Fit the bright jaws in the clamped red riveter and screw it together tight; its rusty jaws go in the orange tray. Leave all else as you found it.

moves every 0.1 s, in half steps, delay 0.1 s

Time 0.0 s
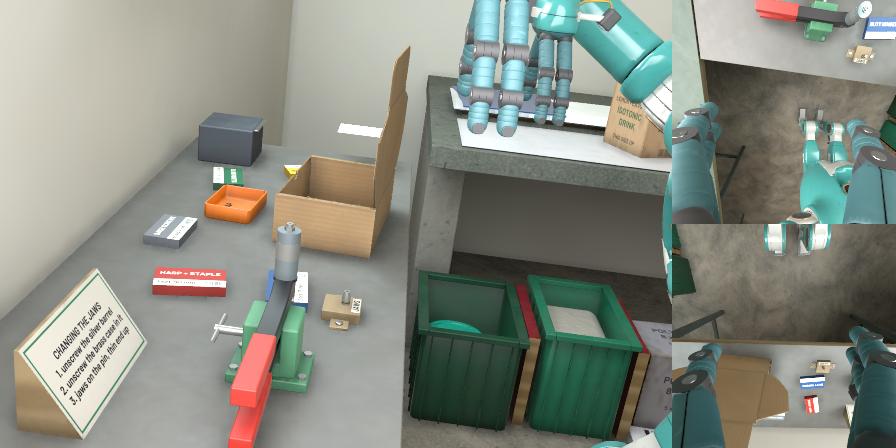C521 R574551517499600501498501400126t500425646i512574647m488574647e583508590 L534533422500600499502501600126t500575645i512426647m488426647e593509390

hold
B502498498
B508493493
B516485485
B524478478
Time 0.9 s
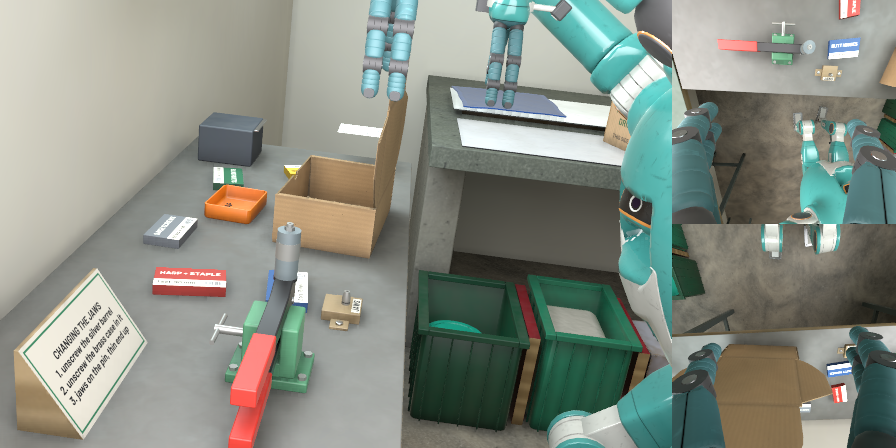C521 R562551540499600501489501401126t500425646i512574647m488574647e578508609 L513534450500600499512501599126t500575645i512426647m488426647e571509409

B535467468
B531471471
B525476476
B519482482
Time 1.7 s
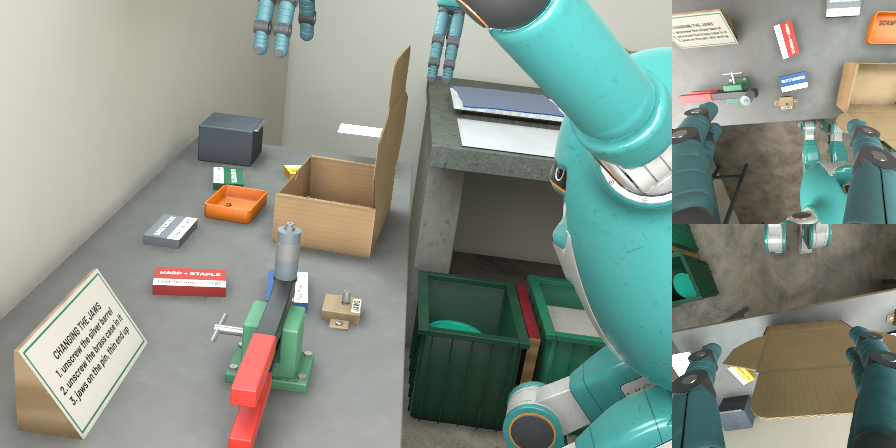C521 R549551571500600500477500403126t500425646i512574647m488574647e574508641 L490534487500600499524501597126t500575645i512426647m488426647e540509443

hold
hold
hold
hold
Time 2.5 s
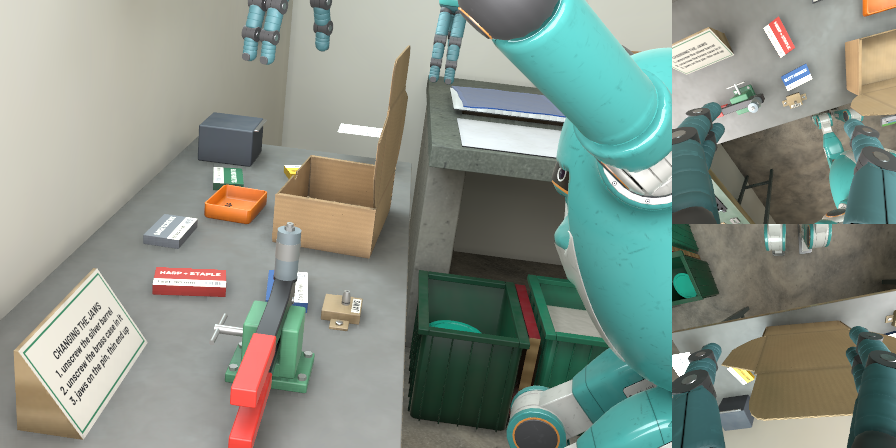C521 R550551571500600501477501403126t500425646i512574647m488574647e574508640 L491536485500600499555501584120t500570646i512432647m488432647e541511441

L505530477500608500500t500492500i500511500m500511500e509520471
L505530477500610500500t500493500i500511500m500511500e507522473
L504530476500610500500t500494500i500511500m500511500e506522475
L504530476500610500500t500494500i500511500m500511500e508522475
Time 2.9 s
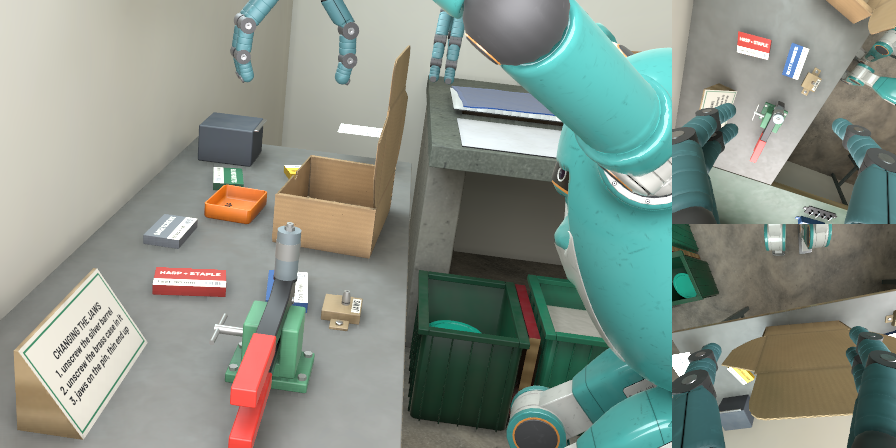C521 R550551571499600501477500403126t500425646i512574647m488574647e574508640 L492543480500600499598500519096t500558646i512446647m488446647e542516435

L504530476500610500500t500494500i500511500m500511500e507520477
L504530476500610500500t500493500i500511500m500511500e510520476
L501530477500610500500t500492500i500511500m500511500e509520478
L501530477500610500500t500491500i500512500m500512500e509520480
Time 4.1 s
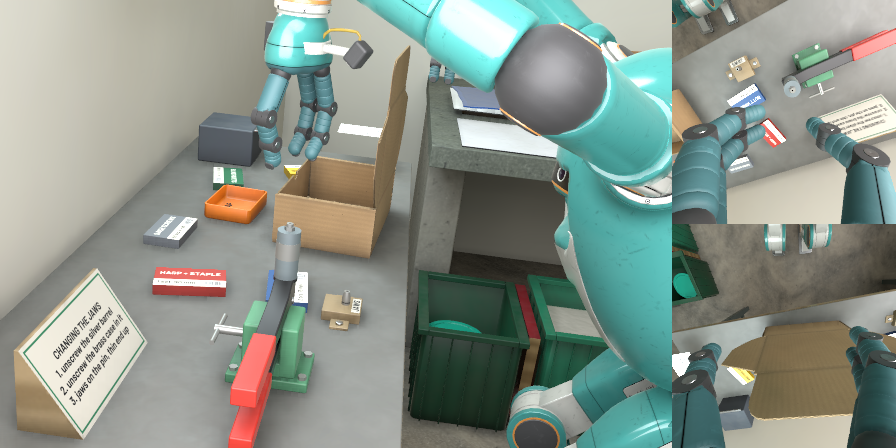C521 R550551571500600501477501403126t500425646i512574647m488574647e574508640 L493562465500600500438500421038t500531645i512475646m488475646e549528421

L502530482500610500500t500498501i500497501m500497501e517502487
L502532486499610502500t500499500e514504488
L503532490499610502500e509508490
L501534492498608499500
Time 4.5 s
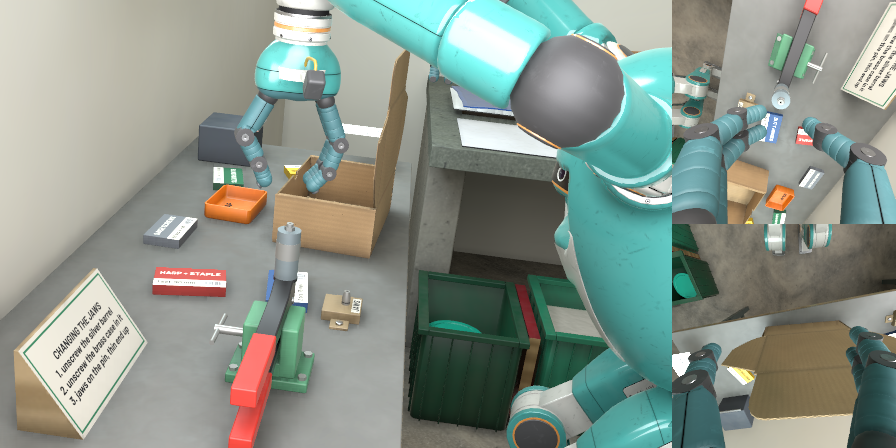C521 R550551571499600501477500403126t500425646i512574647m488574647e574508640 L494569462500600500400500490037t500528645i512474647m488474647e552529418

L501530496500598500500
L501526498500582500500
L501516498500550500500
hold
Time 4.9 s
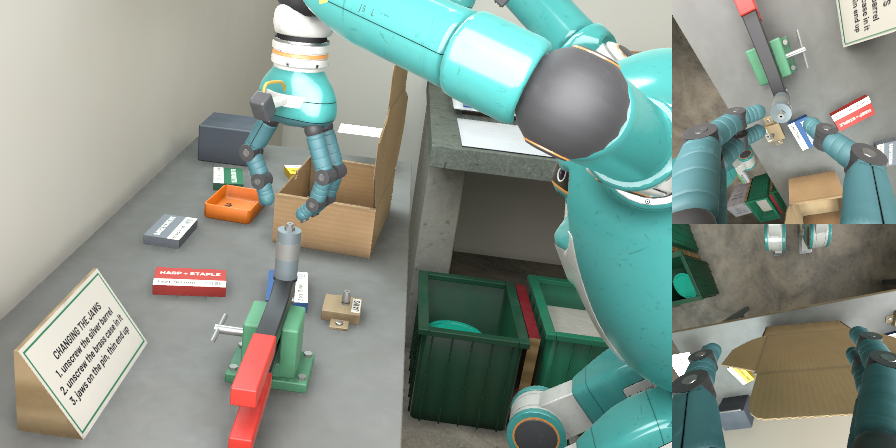C521 R550551571500600501477501403126t500425646i512574647m488574647e574508640 L494575461501600500415501553038t500528645i512473647m488473647e553531417

hold
hold
L502514501
L501528503
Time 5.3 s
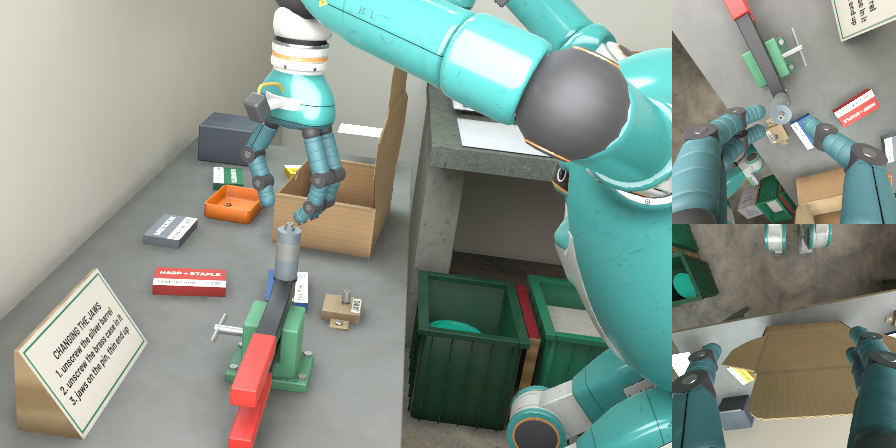C521 R550551571499600501477501403126t500425646i512574647m488574647e574508640 L494575461500600500417500556038t500528645i512473647m488473647e553532417

L503542503
L504546501499500502500t500497500i500503500m500503500
L502540501t500496499i500504499m500504499
L500528500t500497500i500504500m500504500
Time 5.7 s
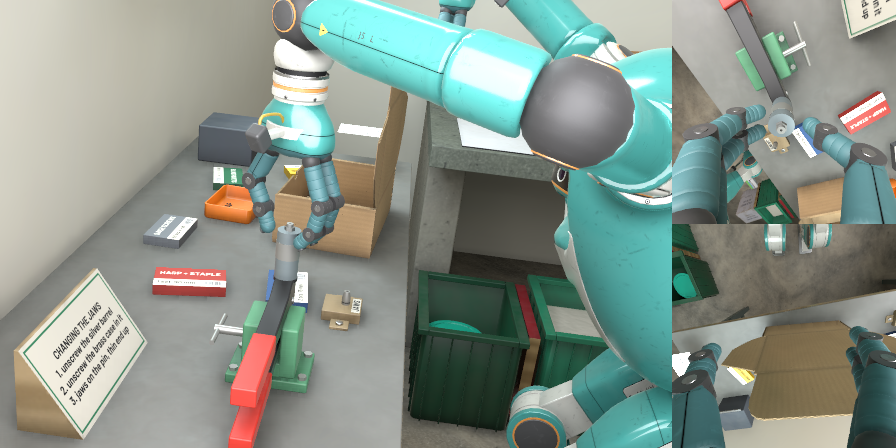C521 R550551571500600501477501403126t500425646i512574647m488574647e574508640 L495584461500600500417500556036t500527645i512474647m488474647e554533416

L500514500t500496500i500506500m500506500
Lt500496501
L500500500i500505500m500505500
L500500500500498500500t500495500i500506500m500506500
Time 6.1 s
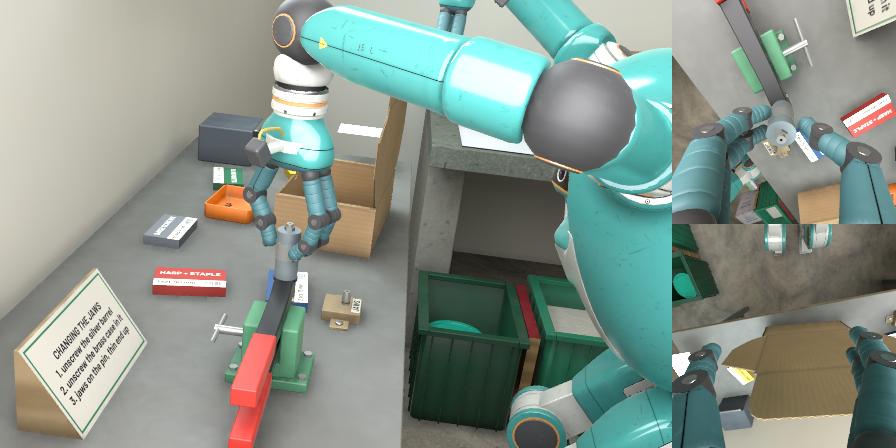C521 R550551571500600501477501403126t500425646i512574647m488574647e574508640 L495587461500600500417500556026t500523645i512480647m488480647e554534415

Lt500495500i500506500m500506500
Lt500494500i500501500m500501500
Lt500498499i500503499m500503499
Lt500486494i500512495m500512495
L499502502500498500500t500476487i500522490m500522490
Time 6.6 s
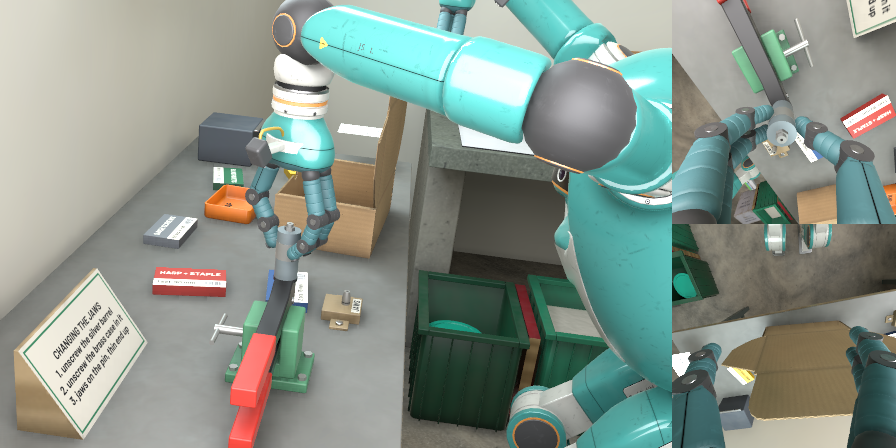C521 R550551571500600501477501403126t500425646i512574647m488574647e574508640 L495587461500600500417500555020t500519646i512482647m488482647e554534415

L499500502500496500500t500470483i500527487m500527487
L499500502500484500500i500525488m500526488
L499498502500470500500
L500498500502454501500i500524489
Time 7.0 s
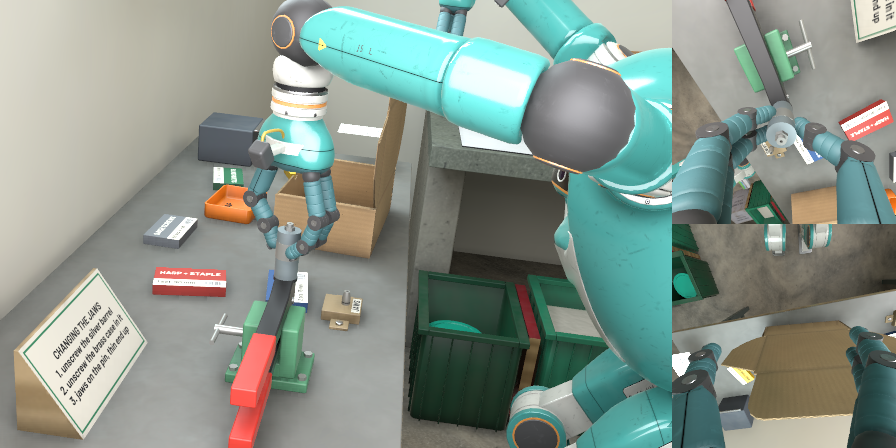C521 R550551571500600501477501403126t500425646i512574647m488574647e574508640 L495587461500600500412500548015t500516644i512484646m488483646e554534415

L499498502502446501500
L499498502500462500500
hold
hold
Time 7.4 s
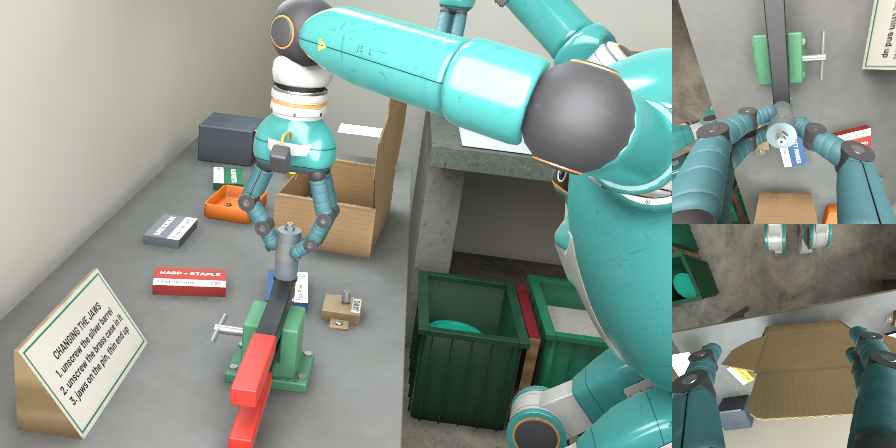C521 R550551571500600501477501403126t500425646i512574647m488574647e574508640 L495587461500600500402500522015t500517644i512485646m488483646e554534415

L499498502502454501500
L499498502502410501500e502494501
L499498502500390500500
L499498502500390500500
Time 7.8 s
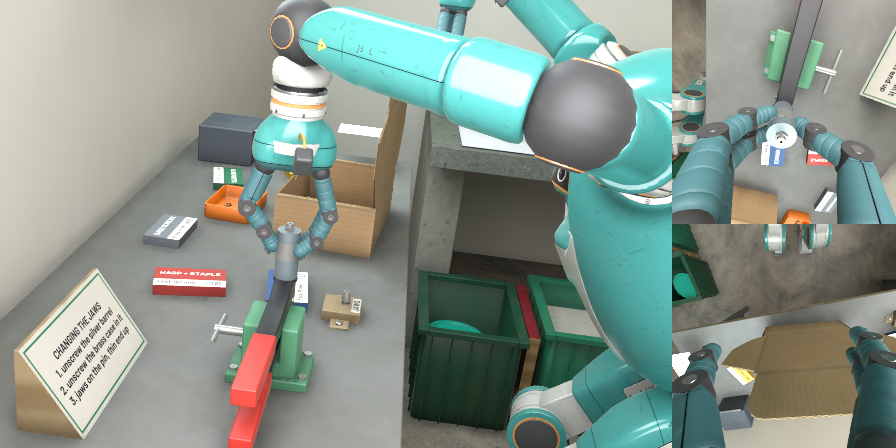C521 R550551571499600501477501403126t500425646i512574647m488574647e574508640 L495587461500600500402500480015t500517644i512485646m488483646e554533415

L499498502499390502500
L499498502501390503500
L499498502502388501500
L499498502502388501500
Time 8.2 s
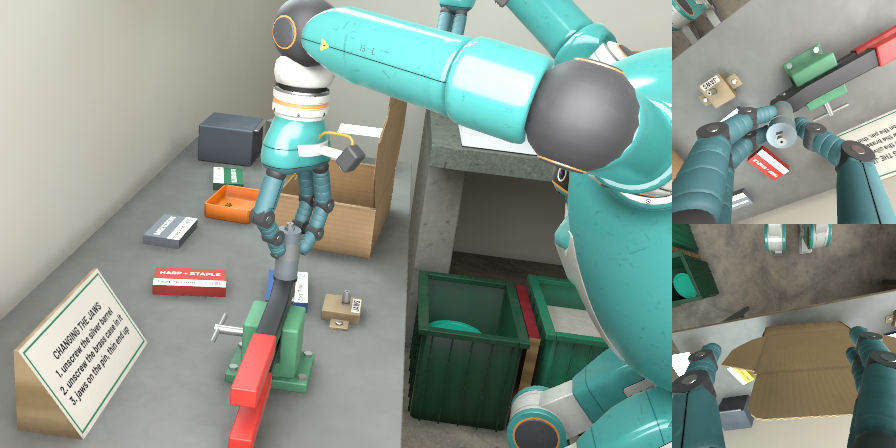C521 R550551571499600501477501403126t500425646i512574647m488574647e574508640 L496587460500600500446500416015t500517644i512485646m488483646e555533415

L499498502500390500500
L499498502500390500500e501492503
L499498502500390500500
L499498502500390500500
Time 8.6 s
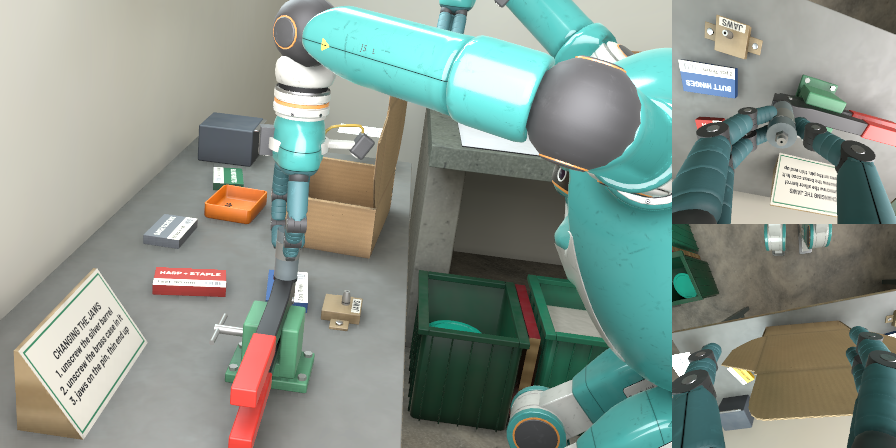C521 R550551571500600501477501403126t500425646i512574647m488574647e574508640 L496587461501600500523500403015t500517644i512485646m488483646e555533415

L497498501500390500500
L497498501500388500500
L499498502499388502500
L499498502499390502500
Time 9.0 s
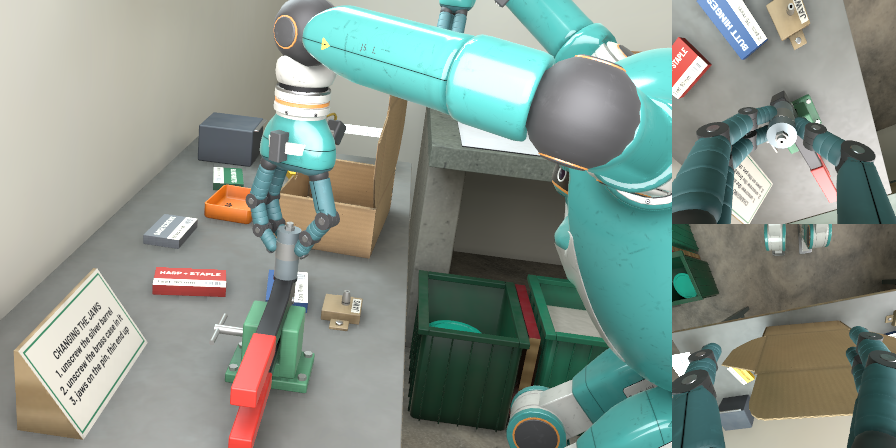C521 R550551571499600501477501403126t500425646i512574647m488574647e574508640 L496587461501600500586499449015t500517644i512485646m488483646e555533415

L497498501502390501500
L497498501502390501500t500476488i500519492m500523490
L497498501500390500500t500479490i500517493m500521491
L497498501500390500500t500476488i500519492m500523490e499494502
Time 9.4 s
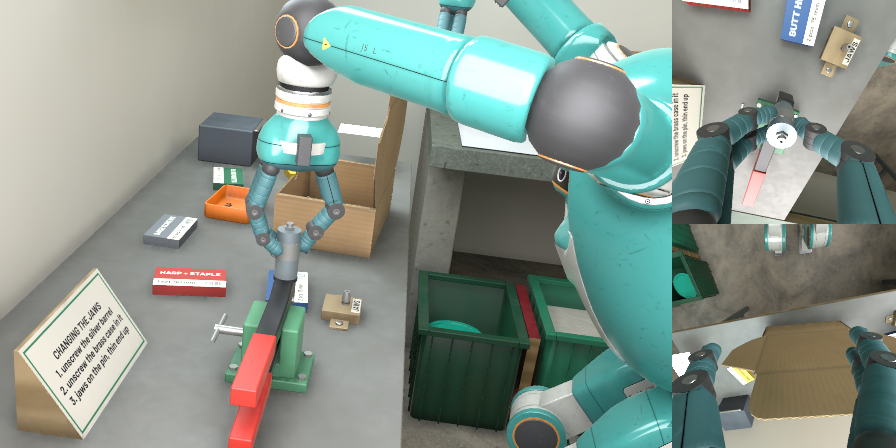C521 R550551571499600501477501403126t500425646i512574647m488574647e574508640 L496587461500600500596500527015t500517644i512485646m488483646e555533415

L500498500502390501500
L500498500502392501500
L500498500501392498500
L499498502501390498500
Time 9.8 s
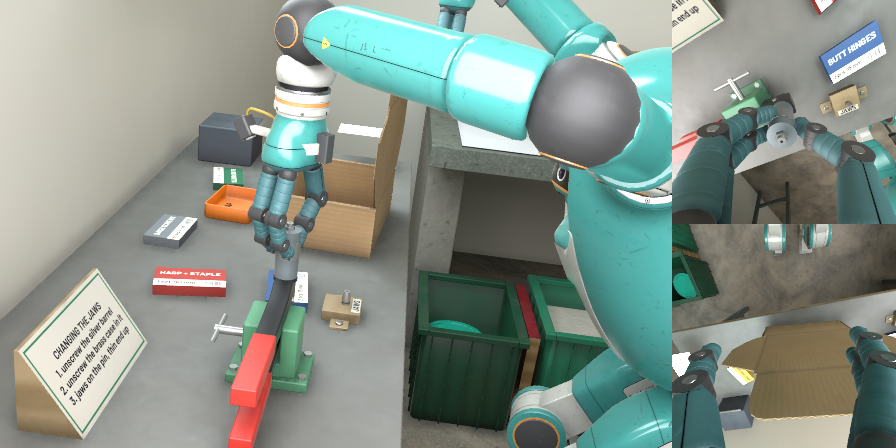C521 R550551571500600501477501403126t500425646i512574647m488574647e574508640 L496587462500600500548500588016t500517644i512485646m488483646e555533415

L499498502500390500500
L499498502500396500500t500481492i500515494m500518493
L500498500500428500500t500493497i500505498m500506498
L500498500500460500500t500501500i500499500m500499500
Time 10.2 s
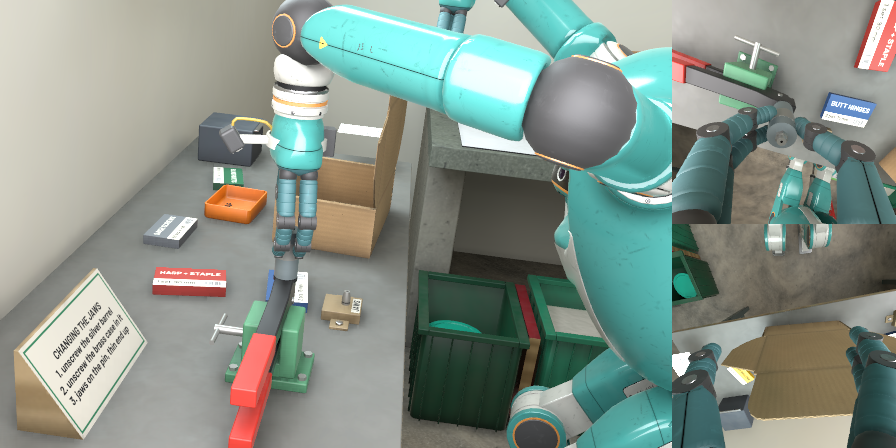C521 R550551571500600501477501403126t500425646i512574647m488574647e574508640 L495587461500600500474500597016t500517644i512485646m488483646e554533415

L499498502500476500500t500502500i500498500m500498500
L501498503500480500500t500503500i500497500m500497500
L502500501502480501500t500504500i500497500m500497500
L500500500500480500500t500505500i500494499m500496499e504492501
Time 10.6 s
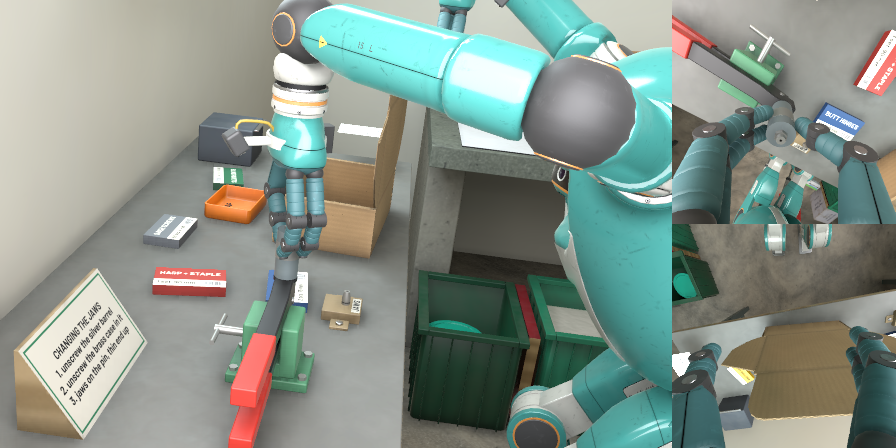C521 R550551571500600501477501403126t500425646i512574647m488574647e574508640 L495587462500600500456500590022t500520645i512481647m488480647e554533415

L500500500500480500500i500494500
L499498502500480500500t500502501i500496500m500498500
L500502500500480500500t500501501
L498502499500480500500e501488503
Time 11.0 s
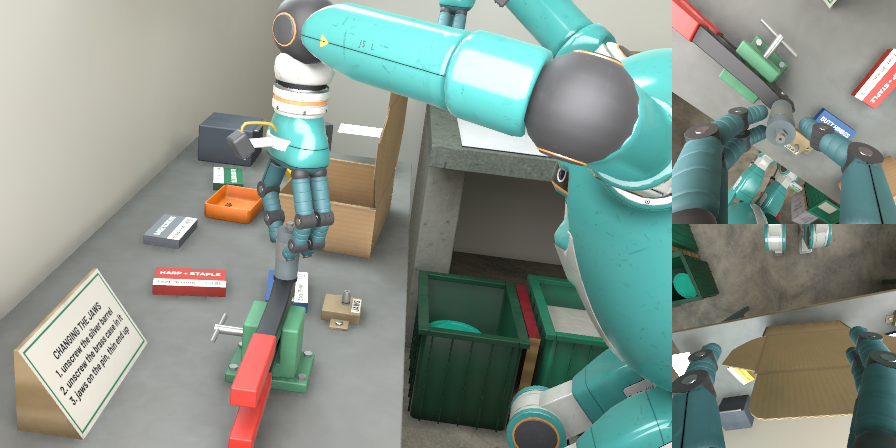C521 R550551571499600501477501403126t500425646i512574647m488574647e574508640 L495587462500600500443500582031t500524645i512476646m488476646e555532415

L500500500500484500500
L500498500e503486503
hold
hold
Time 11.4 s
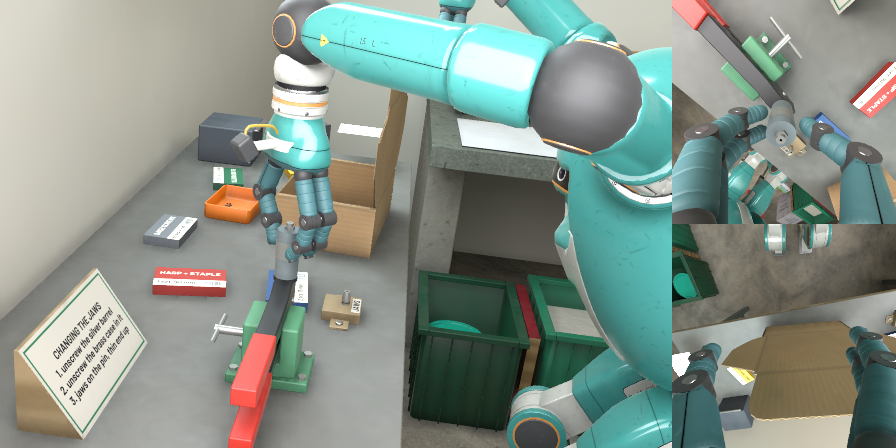C521 R550551571500600501477501403126t500425646i512574647m488574647e574508640 L495587461500600500436500577031t500525646i512476646m488476647e555530416

hold
L500500500500542500500
L502500501500586500500
L502500501500604500500
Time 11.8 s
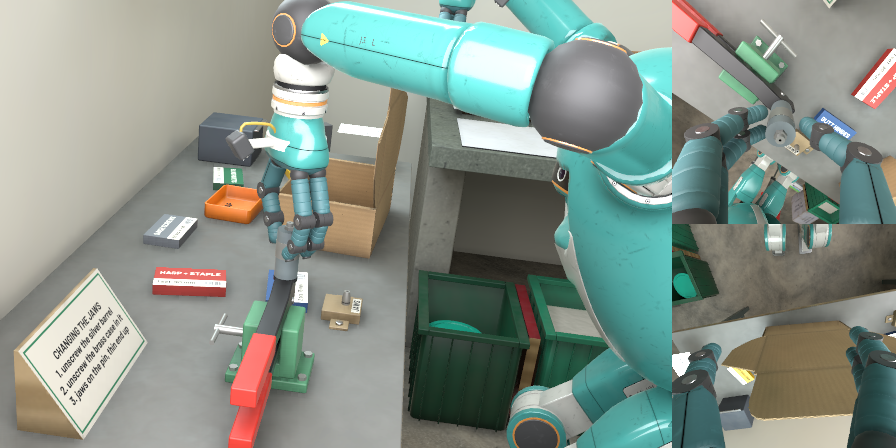C521 R550551571500600501477501403126t500425646i512574647m488574647e574508640 L495587462500600500453500588031t500525646i512476646m488476647e555529416

L502500501500606500500
L502500501500608500500
L502500501500606500500
L503500499500606500500
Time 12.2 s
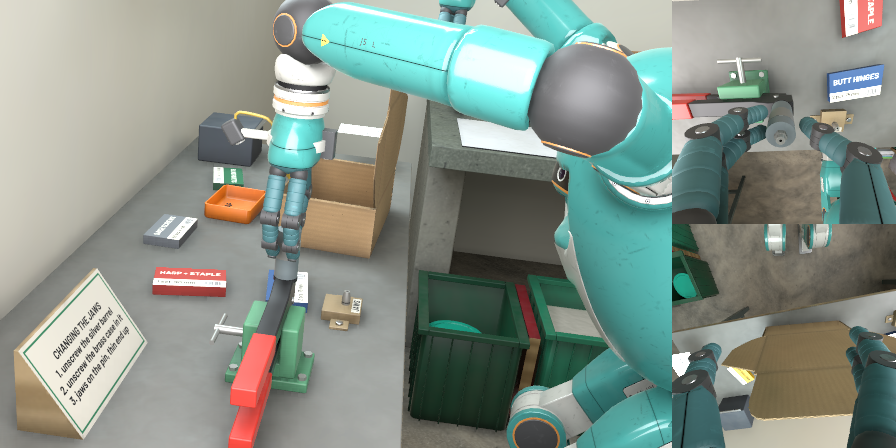C521 R550551571500600501477501403126t500425646i512574647m488574647e574508640 L496587462500600500529500596031t500525646i512476646m488476647e555530416

L503500499500606500500e504496499
L501500498499606502500
L500498500499606502500
L501500498500606500500
